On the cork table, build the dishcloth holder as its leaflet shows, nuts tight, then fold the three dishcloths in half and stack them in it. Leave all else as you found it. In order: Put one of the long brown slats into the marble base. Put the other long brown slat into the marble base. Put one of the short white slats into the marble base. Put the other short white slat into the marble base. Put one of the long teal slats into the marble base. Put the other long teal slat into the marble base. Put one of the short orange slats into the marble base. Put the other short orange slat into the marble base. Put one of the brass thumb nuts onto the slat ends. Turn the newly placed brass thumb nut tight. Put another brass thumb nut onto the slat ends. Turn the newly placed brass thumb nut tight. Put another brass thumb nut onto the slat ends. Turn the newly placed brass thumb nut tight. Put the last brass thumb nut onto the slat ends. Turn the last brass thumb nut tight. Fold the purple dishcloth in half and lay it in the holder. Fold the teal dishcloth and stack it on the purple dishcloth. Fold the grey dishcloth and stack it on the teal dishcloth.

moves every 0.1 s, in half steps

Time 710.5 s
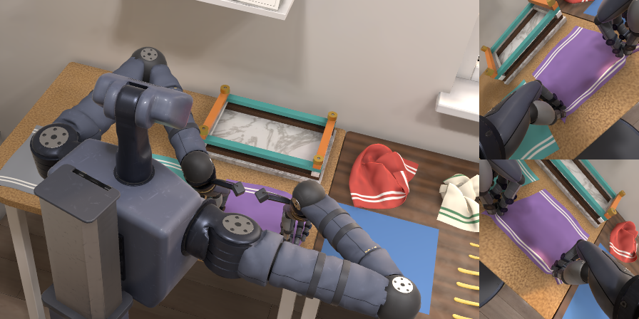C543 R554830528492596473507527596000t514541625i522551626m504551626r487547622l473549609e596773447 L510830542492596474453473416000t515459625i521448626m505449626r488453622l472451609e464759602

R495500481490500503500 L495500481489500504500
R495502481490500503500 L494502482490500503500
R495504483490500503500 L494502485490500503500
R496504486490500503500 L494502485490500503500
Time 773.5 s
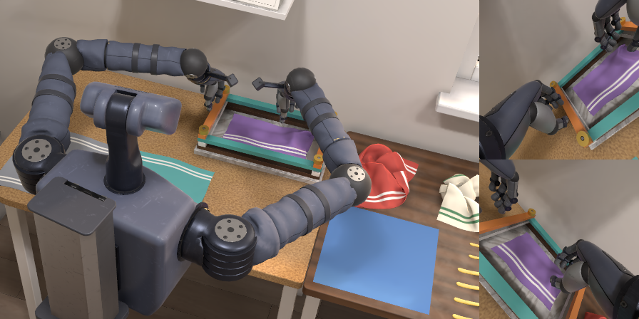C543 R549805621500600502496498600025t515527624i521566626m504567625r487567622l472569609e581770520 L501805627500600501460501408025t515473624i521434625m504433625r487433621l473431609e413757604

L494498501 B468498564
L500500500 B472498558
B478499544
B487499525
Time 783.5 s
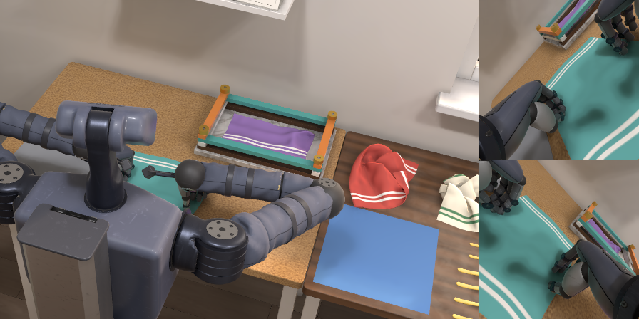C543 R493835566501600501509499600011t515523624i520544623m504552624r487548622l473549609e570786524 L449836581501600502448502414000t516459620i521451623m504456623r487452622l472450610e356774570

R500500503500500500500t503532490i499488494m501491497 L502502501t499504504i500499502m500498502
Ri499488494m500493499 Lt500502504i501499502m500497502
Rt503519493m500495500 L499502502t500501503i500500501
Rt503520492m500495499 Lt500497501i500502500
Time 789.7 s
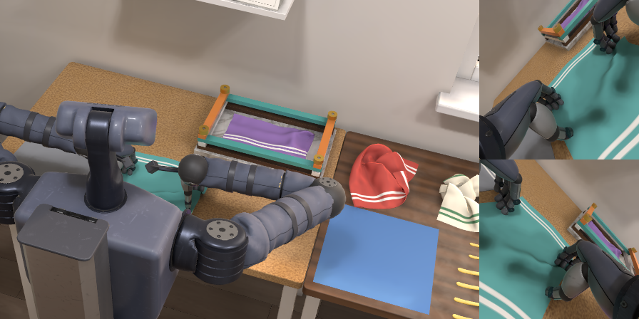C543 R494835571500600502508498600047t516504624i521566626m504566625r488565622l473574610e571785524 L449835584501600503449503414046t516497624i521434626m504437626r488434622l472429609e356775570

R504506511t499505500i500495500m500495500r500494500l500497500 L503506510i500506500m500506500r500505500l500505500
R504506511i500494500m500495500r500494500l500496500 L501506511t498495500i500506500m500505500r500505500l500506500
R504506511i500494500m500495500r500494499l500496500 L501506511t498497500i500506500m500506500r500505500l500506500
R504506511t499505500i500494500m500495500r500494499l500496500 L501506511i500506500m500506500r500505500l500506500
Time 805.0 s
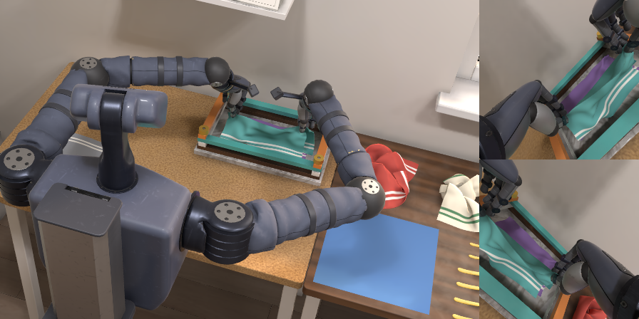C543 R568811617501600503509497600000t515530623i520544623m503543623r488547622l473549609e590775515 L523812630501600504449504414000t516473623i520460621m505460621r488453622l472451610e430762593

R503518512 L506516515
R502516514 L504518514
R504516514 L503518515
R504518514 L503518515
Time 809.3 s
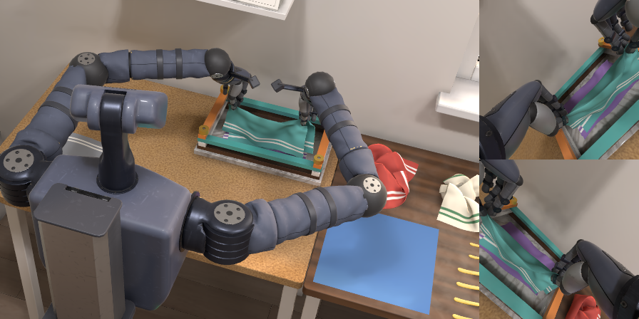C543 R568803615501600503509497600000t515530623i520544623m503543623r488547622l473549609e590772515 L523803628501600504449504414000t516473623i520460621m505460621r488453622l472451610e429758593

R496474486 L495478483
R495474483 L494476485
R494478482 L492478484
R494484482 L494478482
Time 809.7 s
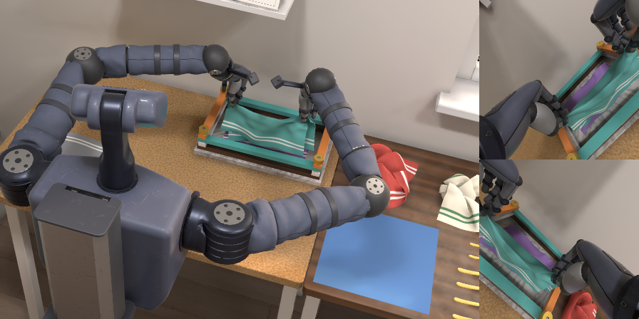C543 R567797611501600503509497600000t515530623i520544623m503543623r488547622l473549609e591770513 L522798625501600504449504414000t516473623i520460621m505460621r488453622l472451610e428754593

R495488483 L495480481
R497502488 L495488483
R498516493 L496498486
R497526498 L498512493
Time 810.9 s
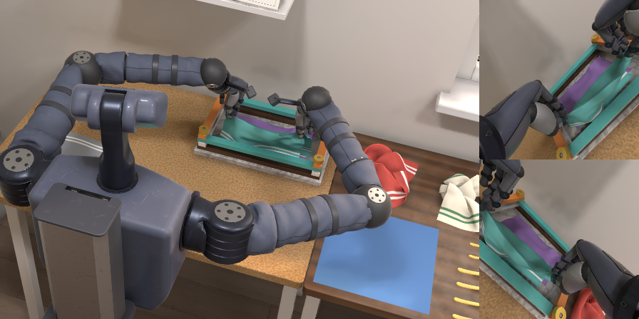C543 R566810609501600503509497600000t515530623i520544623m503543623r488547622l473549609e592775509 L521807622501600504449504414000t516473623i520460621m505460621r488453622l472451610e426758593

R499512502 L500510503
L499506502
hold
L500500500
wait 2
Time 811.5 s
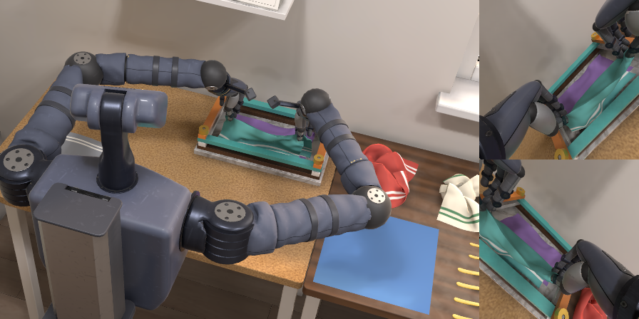C543 R566811609501600503509497600000t515530623i520544623m503543623r488547622l473549609e592775509 L521808622501600504449504414000t516473623i520460621m505460621r488453622l472451610e427759594

R500496500 L500496500
R498490499 L500490500
R498482499 L501482498
R498474499 L500476497
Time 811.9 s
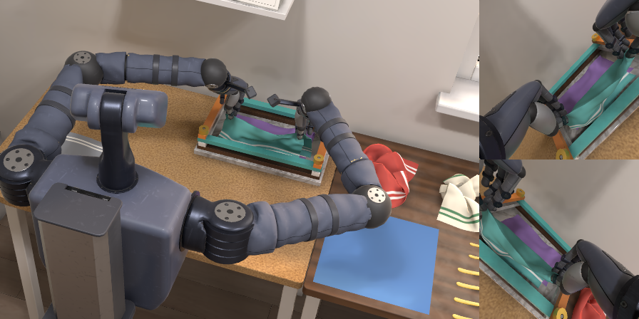C543 R566810609501600503509497600000t515530623i520544623m503543623r488547622l473549609e592775509 L521806622501600504449504414000t516473623i520460621m505460621r488453622l472451610e427758593

R500466497 L500472497
R500462497 L501468498
R497462498 L502466497
R497462498 L501466496
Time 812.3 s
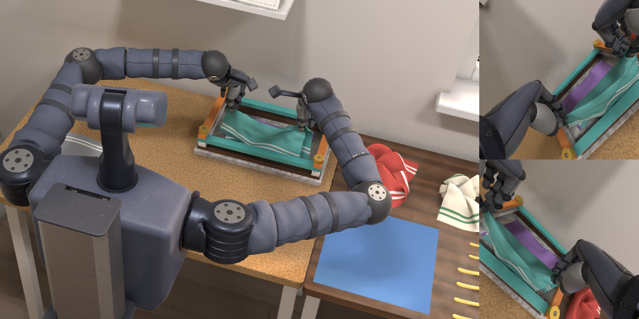C543 R566802609501600503509497600000t515530623i520544623m503543623r488547622l473549609e592772510 L522800622501600504449504414000t516473623i520460621m505460621r488453622l472451610e427755593

R498462496 L499466494
R498462493 L499466494
R496464492 L498466493e499476494
R496464489e500480497 L497468490
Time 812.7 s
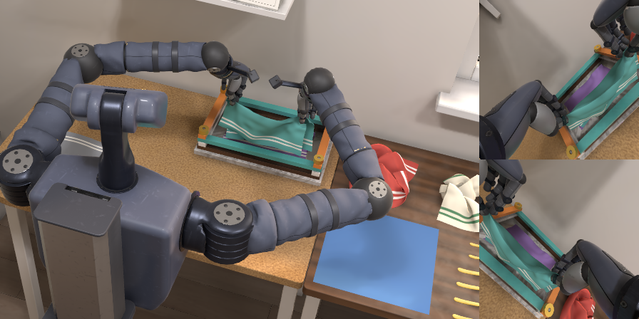C543 R565794607501600503509497600000t515530623i520544623m503543623r488547622l473549609e592770510 L521793621501600504449504414000t516473623i520460621m505460621r488453622l472451610e427751592

R496468486 L496468489
R495472483 L494470488
R493482477 L494476485
R491492470 L495486478
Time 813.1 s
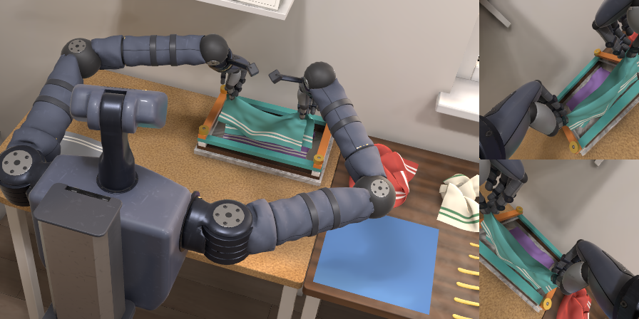C543 R564788603501600503509497600000t515530623i520544623m503543623r488547622l473549609e593767508 L520786618501600504449504414000t516473623i520460621m505460621r488453622l472451610e426748591

R489500466 L492492471
R489504466 L489496468
R487504464 L489498468
R487504464 L489498468
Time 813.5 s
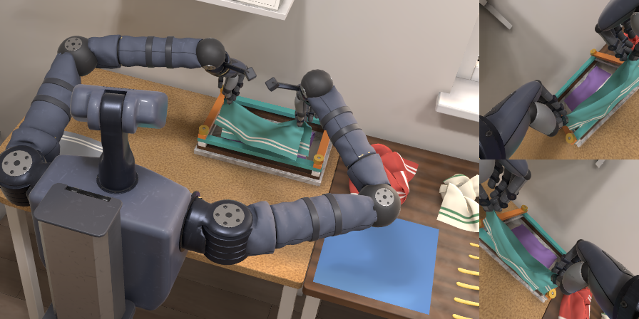C543 R562788596501600503509497600000t515530623i520544623m503543623r488547622l473549609e594767502 L519785611501600504449504414000t516473623i520460621m505460621r488453622l472451610e424746591

R489510468 L489500468
R493518474 L491502470
R495526481 L491510475
R494530485 L493518479e494498501
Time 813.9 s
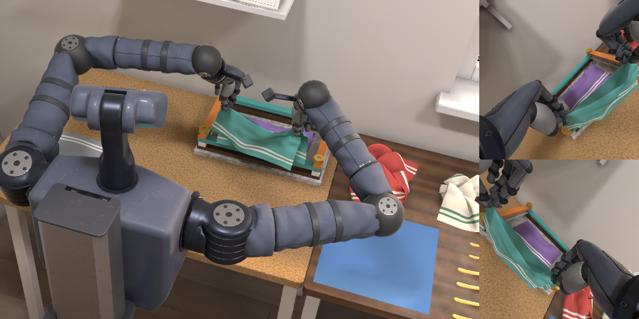C543 R560792590501600503509497600000t515530623i520544623m503543623r488547622l473549609e596768497 L517786605501600504449504414000t516473623i520460621m505460621r488453622l472451610e423746592

R496530489 L495524483
R496528489 L496522486
R496522492 L495518491
R498514496 L498512493
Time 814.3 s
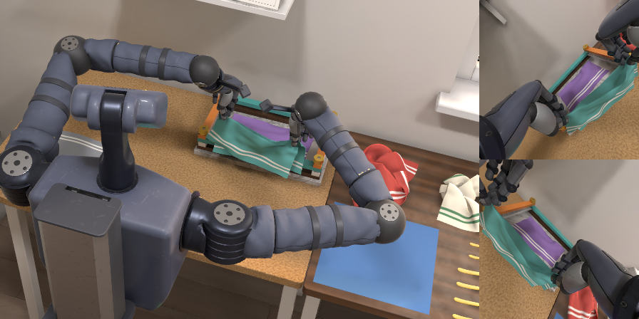C543 R559798588501600503509497600000t515530623i520544623m503543623r488547622l473549609e596770494 L516791602501600504449504414000t516473623i520460621m505460621r488453622l472451610e422747592

R500508497 L498506496
hold
L500500500
hold
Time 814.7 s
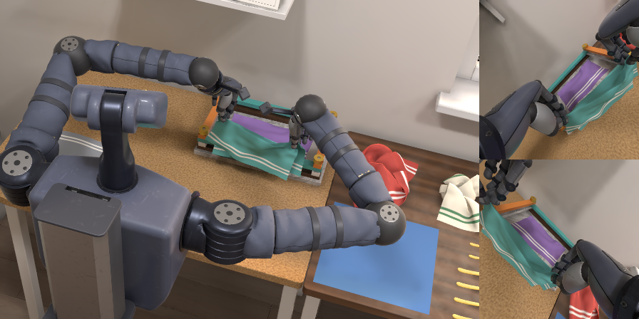C543 R559799587501600503509497600000t515530623i520544623m503543623r488547622l473549609e596770494 L515792601501600504449504414000t516473623i520460621m505460621r488453622l472451610e422747592

hold
R500500503 L500498503
R501502506 L502498507
R501502511 L503498512
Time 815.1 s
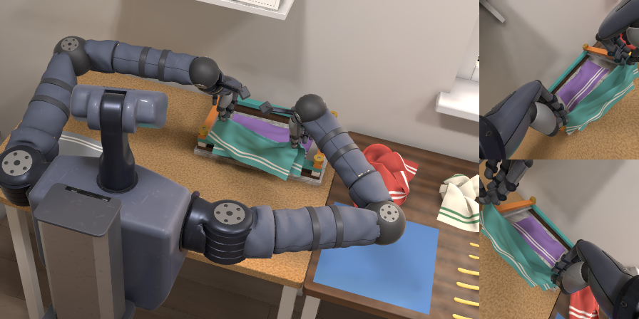C543 R559799588501600503509497600000t515530623i520544623m503543623r488547622l473549609e596770494 L516791602501600504449504414000t516473623i520460621m505460621r488453622l472451610e422747592

R503502515 L505500517
R505504517 L505498519
R503504518 L505498522
R505504519 L507498523
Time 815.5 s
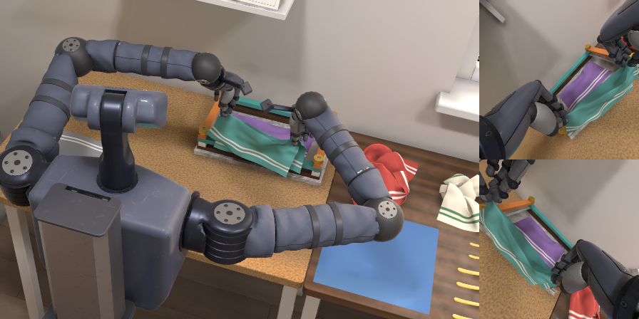C543 R560800592500600503509497600000t515530623i520544623m503543623r488547622l473549609e596771497 L517791606501600504449504414000t516473623i520460621m505460621r488453622l472451610e423748592

R504504521 L507498523
R505504519 L507498523
R505504519 L507498523
R505506519 L505498522
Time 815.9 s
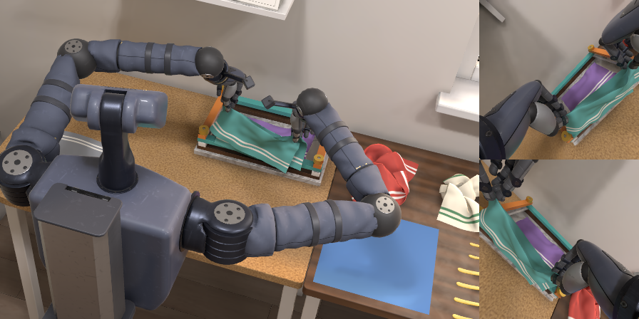C543 R561801596501600503509497600000t515530623i520544623m503543623r488547622l473549609e595771500 L518791612501600504449504414000t516473623i520460621m505460621r488453622l472451610e424749592

R505506519 L507500521
R505506519 L508502522
R506508518 L507502523
R506508518 L507502523e507498498
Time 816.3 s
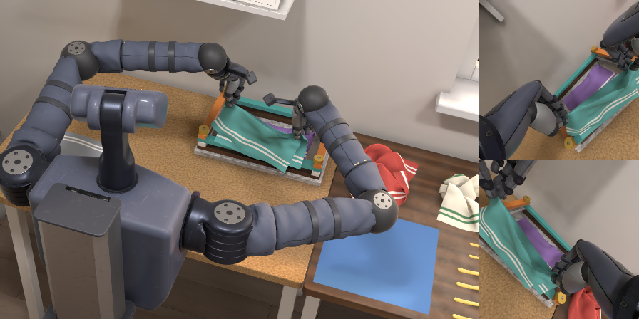C543 R562803600501600502509497600000t515530623i520544623m503543623r488547622l473549609e594772503 L520791617501600504449504414000t516473623i520460621m505460621r488453622l472451610e426750592

R503508518 L505504522
R503508518 L505506519
R506508518 L506510518
R506508518 L504514514
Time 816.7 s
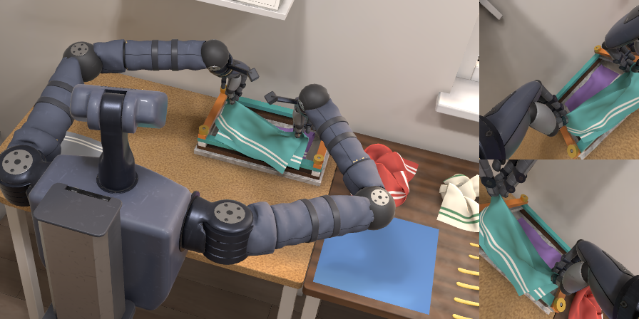C543 R564804604501600502509498600000t515530623i520544623m503543623r488547622l473549609e593773506 L521793621501600504449504414000t516473623i520460621m505460621r488453622l472451610e427751592

R505510517 L503518510
R504508514 L501518506
R503508512 L500516503
R503506510 L502514501
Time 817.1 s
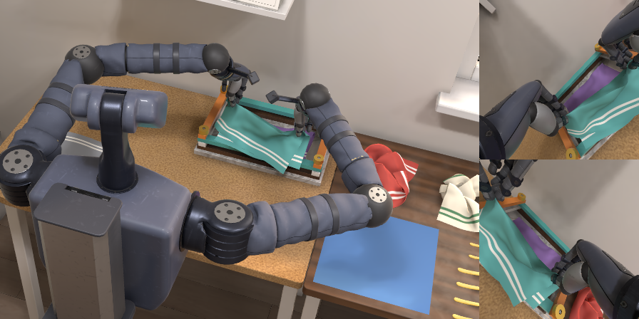C543 R565807608501600503509497600000t515530623i520544623m503543623r488547622l473549609e592774509 L522796623501600504449504414000t516473623i520460621m505460621r488453622l472451610e428753592

R501504506 L502510501
R500502503
hold
hold
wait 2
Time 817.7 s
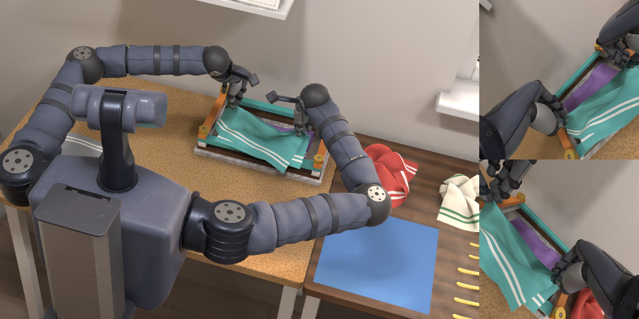C543 R565807609501600503509497600000t515530623i520544623m503543623r488547622l473549609e592774509 L522798623501600504449504414000t516473623i520460621m505460621r488453622l472451610e428754592

R502506507 L501506508
R505512517 L503510518
R505516522 L505514522
R507516521 L504512524
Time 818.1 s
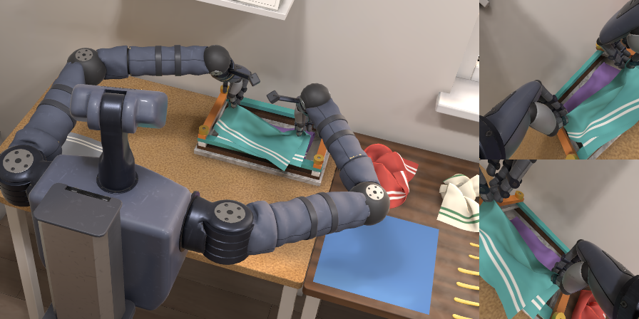C543 R566809612501600503509497600000t515530623i520544623m503543623r488547622l473549609e591775512 L523800626501600504449504414000t516473623i520460621m505460621r488453622l472451610e429756592

R505514519 L507512523
R505514519 L508512522
R505516519 L507512523
R507516521 L506512525
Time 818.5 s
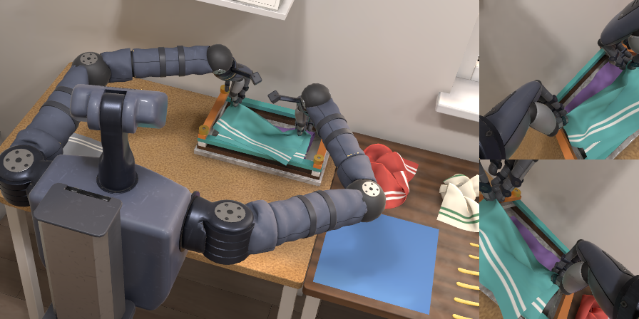C543 R567813616500600503508497600000t515530623i520544623m503543623r488547622l473549609e590776515 L524802631501600504449504414000t516473623i520460621m505460621r488453622l472451610e431758592

R507514521e494496513 L505512522
R505514519e493500515 L507512521
R506512518e494504511 L507512521
R506512518 L507512521
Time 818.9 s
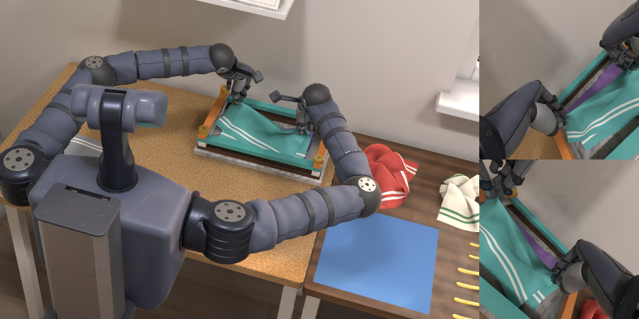C543 R568816620501600503509497600000t515530623i520544623m503543623r488547622l473549609e588777518 L526805636501600504449504414000t516473623i520460621m505460621r488453622l472451610e434760591

R503512518 L505512519
R505512517 L506510518
R506512515 L505510517
R503512515 L505510517
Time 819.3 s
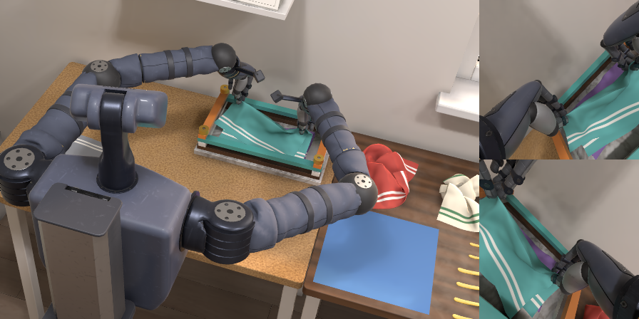C543 R569819624501600502509498600000t515530623i520544623m503543623r488547622l473549609e587778521 L527808640501600504449504414000t516473623i520460621m505460621r488453622l472451610e437763590

R504512514 L504514514
R506510512 L503516510
R504508511 L501516508
R504508511 L501516508
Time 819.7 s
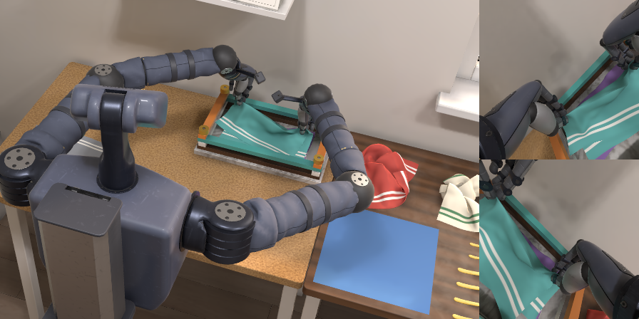C543 R571821627501600502509498600000t515530623i520544623m503543623r488547622l473549609e585779523 L528811643501600504449504414000t516473623i520460621m505460621r488453622l472451610e439765590

R504508511 L501518506e504502498
R504510508 L499522504
R503510505 L499522502
R503508505 L499522502
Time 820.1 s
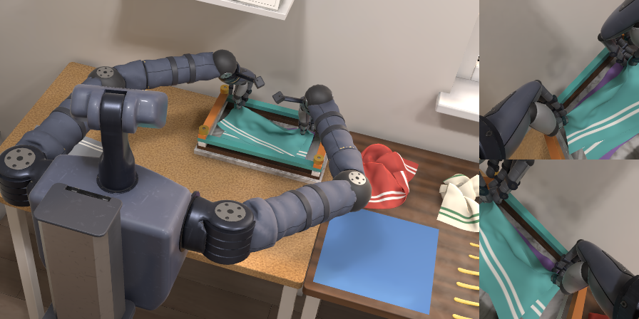C543 R571823629501600503509497600000t515530623i520544623m503543623r488547622l473549609e584780525 L528816644501600504449504414000t516473623i520460621m505460621r488453622l472451610e440766590

R503506505 L500522500
R502506504 L500522500
R503506502 L500522500
R503504502 L500522500
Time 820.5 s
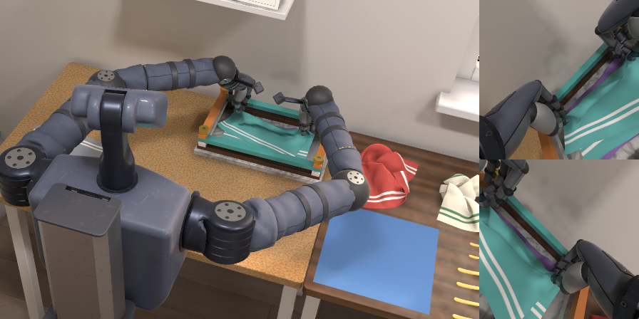C543 R572825630501600503509497600000t515530623i520544623m503543623r488547622l473549609e584780525 L528821644501600504449504414000t516473623i520460621m505460621r488453622l472451610e440769590

R502504501 L500520500
R500504500 L500518500
L500516500
R501502498 L500514500
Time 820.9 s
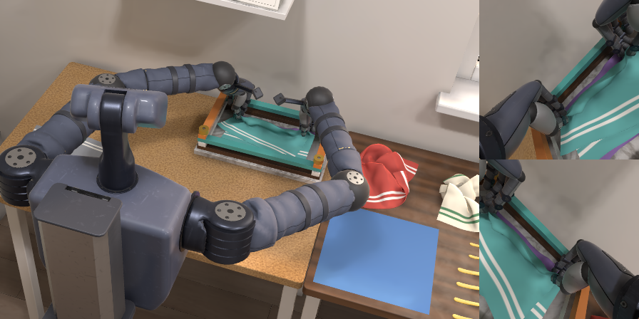C543 R572826630501600503509497600000t515530623i520544623m503543623r488547622l473549609e584780526 L528825644501600504449504414000t516473623i520460621m505460621r488453622l472451610e440771590

L498510499
hold
hold
hold
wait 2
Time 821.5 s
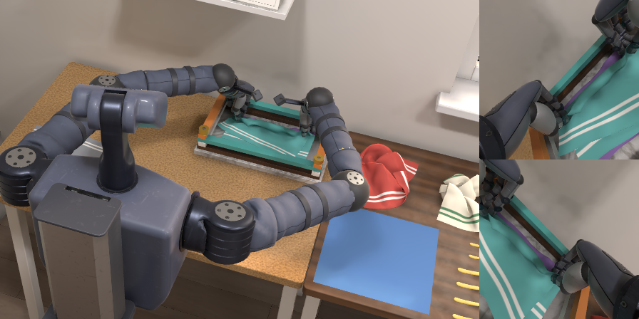C543 R572826630501600503509497600000t515530623i520544623m503543623r488547622l473549609e584781525 L528826644501600504449504414000t516473623i520460621m505460621r488453622l472451610e440772590

R498500499t503527489i498487493m502496497l500501500 Lt502475491i499508495m500501499r500499500l500499500
R498500496t502518495i500497498m501503500r500505500l499506501 L500498497t501483496i500498500m499493502r499493500l499495500
R498498493t501506500i500512502m500515502r500511500l499514501 L498498493t500492499i501486503m499484503r500487500l499487500
R498498493t500498501i500519502m499513500r500513500l499516501 L498498493t499499501i501478503m500482503r500484500l499484501
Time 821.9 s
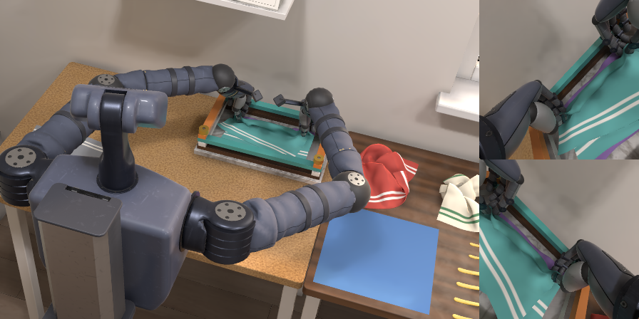C543 R572826629501600503509497600002t515535623i521551625m505552625r487554622l472558610e584781525 L527826643501600504449504414001t516466623i521451624m504449624r487444622l471443610e439772590

R497496495t500495502i499519501m499515501l500511500 L498496493t499503502i500481502m500486502r500489500l500489500e493506502
R497494495i500513500m499510500r500508500l501506499 L498496493i500486501m500490501r500493500l501493499e493510502
R498492496i500504500 L498494496i500495501
R498492496m500502500 L497490498
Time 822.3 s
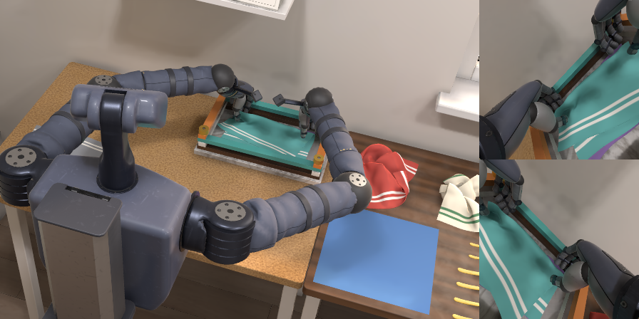C543 R572825628501600503509497600022t515529625i521566625m504565625r487564622l472566609e585780524 L527825642501600504449504414020t515471625i521434626m504437625r487435622l472433609e438773590

Ri500498500 Li500501500
R500498500
hold
hold
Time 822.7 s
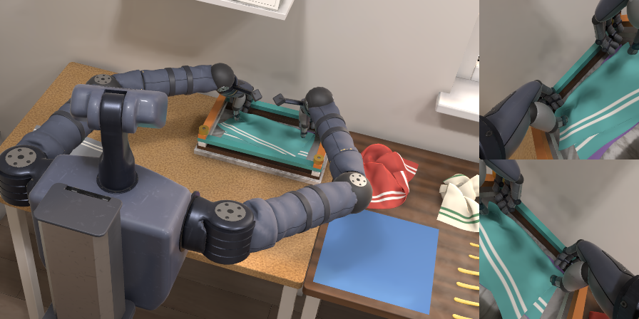C543 R572824628501600503509497600021t515529625i521564625m504564625r487564622l472567609e585780524 L527824642501600504449504414020t515471625i521436625m504436625r487435622l472433609e438773590

R498494499 L500496500
R498490499 L498490499
R500484497 L500484497
R500480497 L500480497
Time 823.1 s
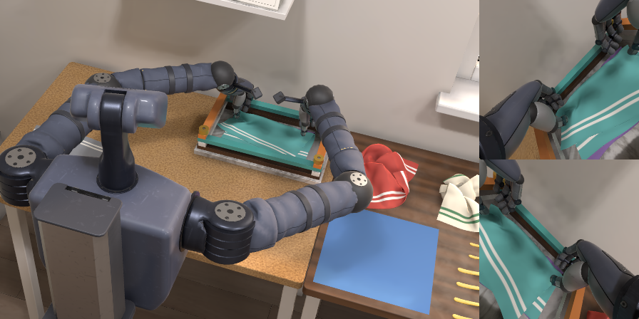C543 R572822628501600503509497600021t515529625i521564625m504564625r487564622l472567609e585779523 L527822642501600504449504414020t515471625i521436625m504436625r487435622l472433609e438772591

R501476496 L498476496
R501474496 L495474493
R499474492 L495474491
R496476486 L496476486
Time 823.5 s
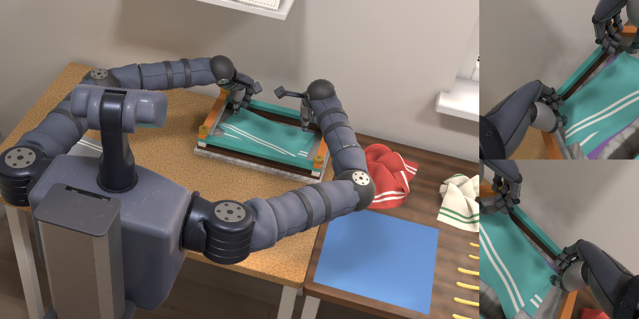C543 R572816626501600503509497600021t515529625i521564625m504564625r487564622l472567609e586777523 L526816640501600504449504414020t515471625i521436625m504436625r487435622l472433609e436769591

R494478485 L495478483
R494480482 L494480482
R493484479 L492484481
R493488477 L492488478
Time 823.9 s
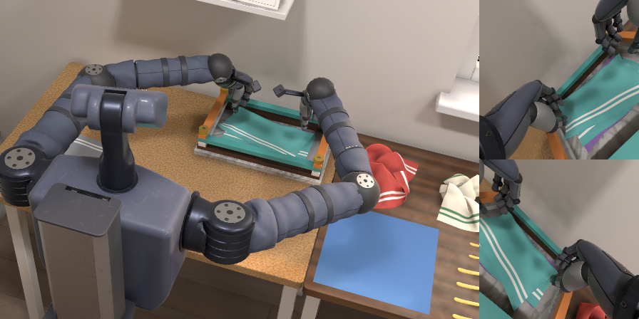C543 R570812622501600503509497600021t515529625i521564625m504564625r487564622l472567609e588775520 L525813636501600504449504414020t515471625i521436625m504436625r487435622l472433609e433767592

R492490478 L492492478
R495492481 L495494481
R496496486 L497494485
R497498490 L497496490
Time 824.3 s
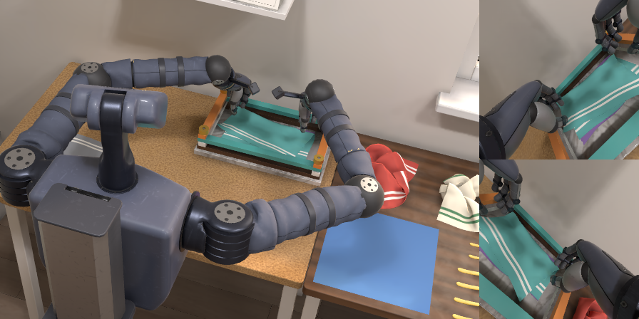C543 R569811618501600503509497600021t515529625i521564625m504564625r487564622l472567609e589775516 L524811632501600504449504414020t515471625i521436625m504436625r487435622l472433609e431766593

R497498495
L498500499
hold
R500500500
Rt500504499i500497500m500496500r500497500l500497500 Lt500496500i500504500m500503500r500504500l500504500
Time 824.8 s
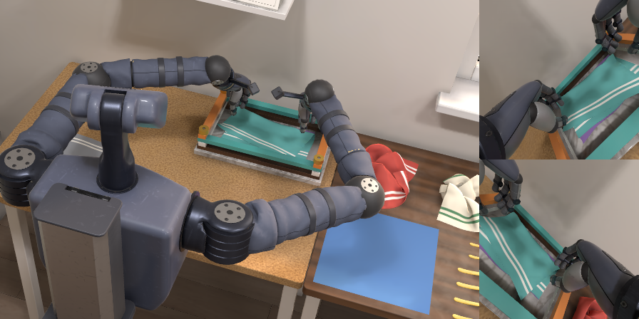C543 R569811618501600503509497600021t515529625i521564625m504564625r487564622l472567609e589775516 L524811632501600504449504414020t515471625i521436625m504436625r487435622l472433609e431766593

R498502499499498502500t500510497i500497499m500499499 L498502499497502500500t501491498i500503499m500501500
R495506496497498500500t500504499i500498500m500498500 L500506497t500497500i500503500m500503500r500503500l500503500
R492510494496496502500t501508498i500497499m500499500 L498510499496504502500t501491497i500504499m500502499
R489512491493494502500t502516495i500491498m500496499 L498514496493506502500t501485495i500508498m500504499
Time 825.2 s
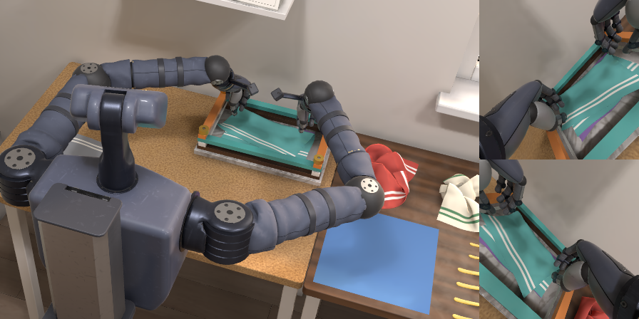C543 R568813617499600500506500600009t516537623i521560625m504562625r487562622l472564609e589775516 L523813631500600501447501415008t515463623i521440625m504439625r487438622l472437609e431766593

R489514488493492502500t500498501i500500501m500499500 L498516496490506503500t500502500i500500501m500500501
R487516487493490502500t500502500i500498500m500498500 L498518496490508503500i500497501m500499501e503502500
R487518487492490504500t499489503i500504501m500501501 L499518494490508503500t499511503
R487518487492492504500 L497518495490508503500
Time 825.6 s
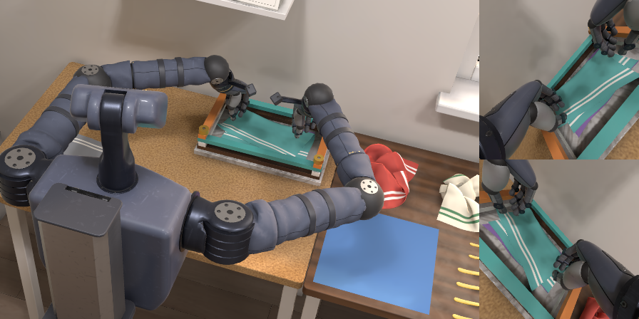C543 R565816614498600494499506600007t516537623i521559625m504560625r487562622l472564609e589776516 L523817630498600494442494419012t515466624i521439625m504439625r487438622l472437609e431768593

R486518489492492504500t499494502 L497520495490508503500
R486518489490490503500 L497520498490508503500
R486518489492490501500 L499520494492506501500
R489520488493492502500 L498520496494504501500
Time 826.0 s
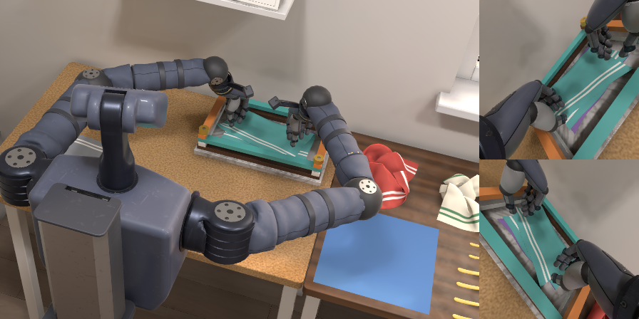C543 R562820611497599488492512599013t515533625i521560625m504561625r487562622l472564609e589777517 L523821629496599487438488423013t515467624i521439625m504439625r487438622l472437609e431771593

R490522490 L498520496
R493522492 L497520498
R497522495 L498518499
R498520496 L500514497
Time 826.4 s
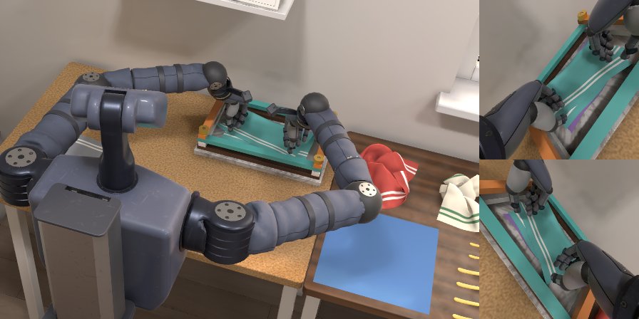C543 R561825609496599487491513599013t515533625i521560625m504561625r487562622l472564609e589779516 L522825628496599487437487423013t515467624i521439625m504439625r487438622l472437609e431773593

R497514498 L500512497
R497508498 L498508499
R498504499
L500500500
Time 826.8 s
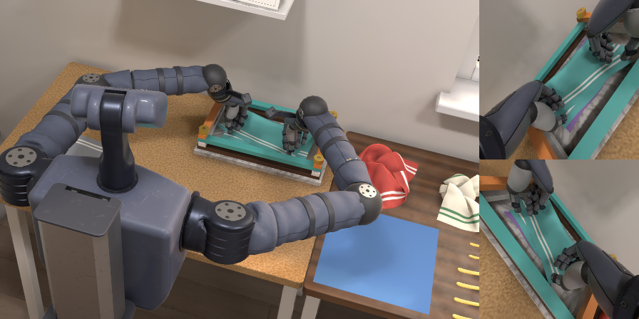C543 R560827609496599487491513599013t515533625i521560625m504561625r487562622l472564609e589780515 L522827628496599487437487423013t515467624i521439625m504439625r487438622l472437609e431774593

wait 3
L500502500
R498500499
R500502500 L498502499
L498502499
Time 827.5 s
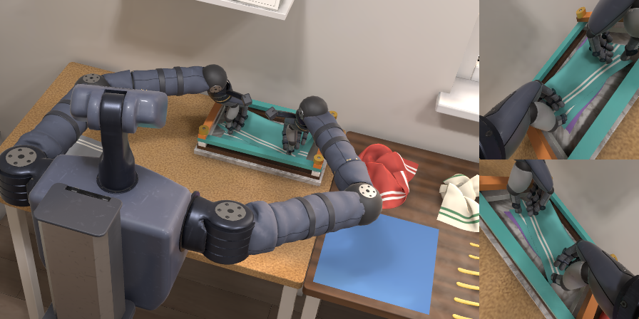C543 R560827609496599487491513599013t515533625i521560625m504561625r487562622l472564609e589780515 L522827628496599487437487423013t515467624i521439625m504439625r487438622l472437609e431775593

hold
R498500499 L500502500
R498502499 L500504500
hold
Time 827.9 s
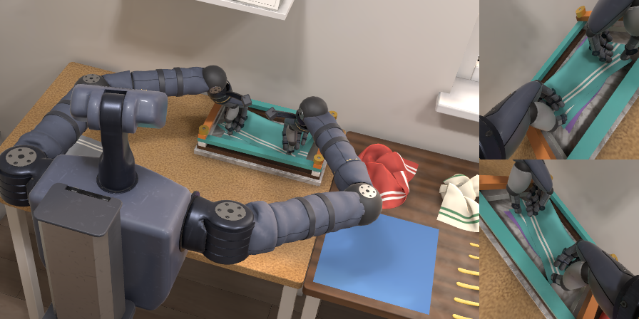C543 R560828609496599487491513599013t515533625i521560625m504561625r487562622l472564609e589780515 L522828628496599487437487423013t515467624i521439625m504439625r487438622l472437609e431775593

L500502500
R500500500 L498502499
L498502499
R500502500 L500502500
